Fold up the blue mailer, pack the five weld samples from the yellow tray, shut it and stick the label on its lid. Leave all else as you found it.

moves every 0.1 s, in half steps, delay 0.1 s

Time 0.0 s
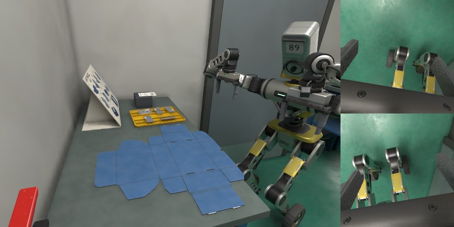C523 R577579502500600500446500584110e567557565 L613574400500600500446500584110e677551388

hold
B503500500
B512500500
B524500500
B536500500
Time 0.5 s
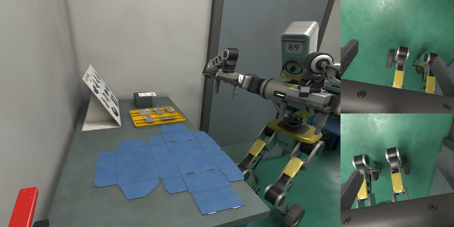C523 R575579500500600500446500584110e565557564 L611574398500600500446500584110e675551387

B546500500
B555500500
B560500500
B563500500
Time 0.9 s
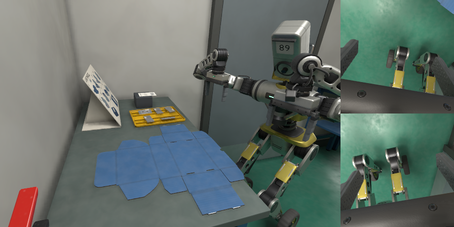C523 R557579489500600500446500584110e549557554 L593574387500600500446500584110e659551376

B564500500
B563500500
B560500500
B554500500
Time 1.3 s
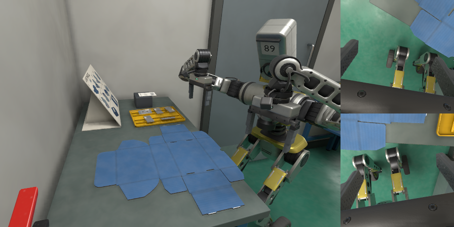C523 R533579473500600500446500584110e526557539 L569574372500600500446500584110e635551361

B546500500
B536500500
B525500500
B513500500
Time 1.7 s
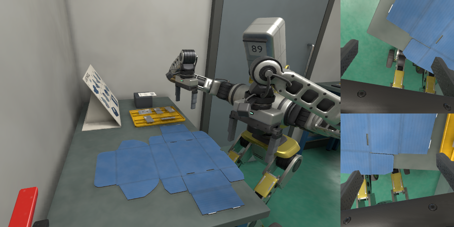C523 R518579464500600500446500584110e508557528 L554574362500600500446500584110e618551350

B505500496
B505500482
B511500464
L496502501 B518499450
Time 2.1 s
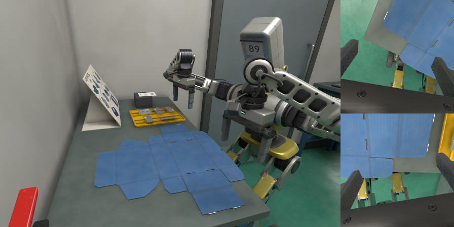C523 R515579465500600500449500586110e506557528 L547574362500600500449500586110e612551348

R498502502 B521499442
L498500502 B521499440
B519499446
B515499459
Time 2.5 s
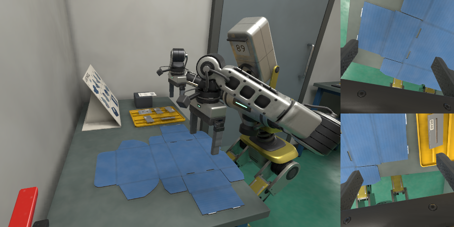C523 R507579479500600500465500594110e510557542 L521574372500600500465500594110e584551346

B508500476
R502498498 L502500498
hold
L502500498
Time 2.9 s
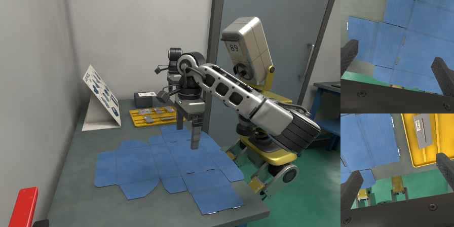C523 R506579484500600500471500596110e513557548 L513574377500600500471500596110e570551348

hold
hold
R498526466497500508487e499486492 L514534498497500510487e535502477
R494554434494502519475e497474480 L528568496494502519475e567506459
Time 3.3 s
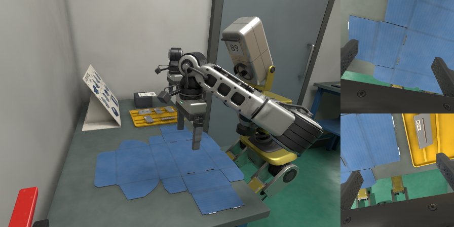C523 R506579484500600500471500596110e513557548 L513574376500600500470500596110e571551347

R492562420495502523500e488484465 L537580493495502521500e573522456
R492562422493502521487e478500454 L536580495495502521487e568538461
R492564422493502521500 L532580496495502521500e562542466
R495564426493502523500 L532580496495502521500e559542472
